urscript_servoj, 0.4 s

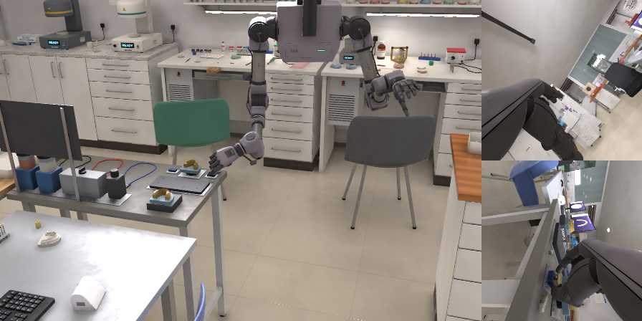R joints -7 1 74 -74 -59 53, 386 -429 22, -18 -73 -66, 87 -43 23, 14, tips 15 26 124, 22 67 126, 5 43 74, -11 40 66, -27 38 59. L joints 0 18 125 0 -35 0, 559 338 376, 80 19 -57, -60 25 -76, 96, tips 15 12 123, 26 -105 124, 5 -106 125, -16 -106 122, -40 -102 103. Torso joints 719. Base. Camera 2380 -146 958, -91 -7 -40, -6 100 -3
servoj([-0.1207, 0.0260, 1.2871, -1.2998, -1.0379, 0.9283]) # right
rq_move(219) # right
set_thumb([0.015, 0.026, 0.124]) # right
set_index([0.022, 0.067, 0.126]) # right
set_middle([0.005, 0.043, 0.074]) # right
set_ring([-0.011, 0.040, 0.066]) # right
set_little([-0.027, 0.038, 0.059]) # right
servoj([0.0001, 0.3095, 2.1827, -0.0019, -0.6132, -0.0077]) # left
rq_move(0) # left
set_thumb([0.015, 0.012, 0.123]) # left
set_index([0.026, -0.105, 0.124]) # left
set_middle([0.005, -0.106, 0.125]) # left
set_ring([-0.016, -0.106, 0.122]) # left
set_little([-0.040, -0.102, 0.103]) # left
set_torso([0.719])
set_base([0.000, 0.000, 0.0000])

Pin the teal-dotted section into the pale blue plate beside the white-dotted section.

servoj([-0.0733, 0.0095, 1.1237, -1.5241, -1.1099, 1.0249]) # right
rq_move(217) # right
set_index([0.023, 0.066, 0.126]) # right
servoj([-0.0005, 0.3111, 2.1829, -0.0005, -0.6128, -0.0067]) # left
set_base([0.000, 0.000, -0.0001])
